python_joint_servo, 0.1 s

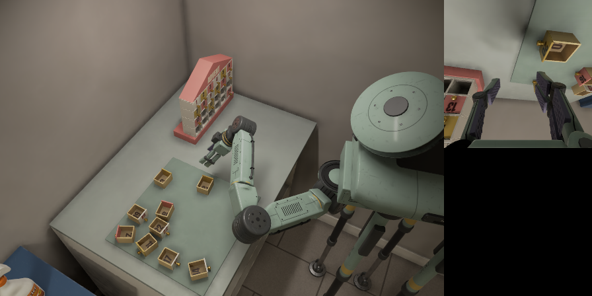R joints -51 105 72 126 -79 -87 -77, 712 -99 120, 57 -1 -82, 2 100 0, 64. Torso joints 555. Base. Camera 406 774 1255, 18 -62 -76, -97 -26 -1
arm.servo_j([-0.891, 1.832, 1.260, 2.205, -1.372, -1.518, -1.345])
arm.gripper.move(0.064)
torso.move(0.555)
base.move(0.000, 0.000, 0.000)

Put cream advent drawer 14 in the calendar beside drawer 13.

arm.servo_j([-1.039, 1.810, 1.233, 2.262, -1.380, -1.518, -1.323])
